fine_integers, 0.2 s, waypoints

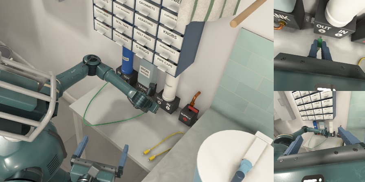R 313 -132 454, 32 94 -7, 95 -32 4, 110. L 564 358 44, 45 46 -77, 71 -71 -1, 13. Base. Camera 316 -580 1149, 11 68 -72, 99 -9 7
31291,-13219,45364,-14934,-11122,-14307,11000,56369,35772,4409,-25211,-10335,-9032,1333,0,0,0

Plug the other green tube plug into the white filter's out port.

31283,-13215,45361,-14934,-11124,-14302,11000,56980,36258,4609,-25217,-10329,-9036,33,13,13,-1
